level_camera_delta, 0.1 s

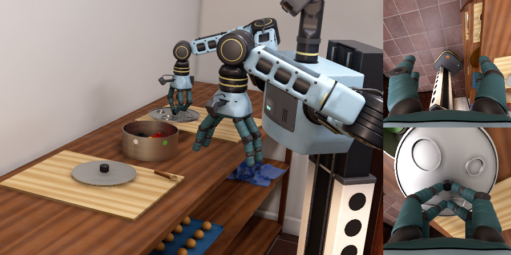R -6 622 2160, 1 100 0, -52 0 85, 11, tips 19 -13 130, 19 14 131, -19 5 128, -19 -5 127. L 104 429 1194, 1 100 0, -83 0 56, 112, tips 19 66 131, 19 -66 131, -19 -66 131, -19 66 131. Base. Camera 1536, 2 30 95, 100 -6 0

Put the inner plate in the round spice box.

R480500477500529500489t500513494i500477489m500487493r500513493 L500500500 B500500500
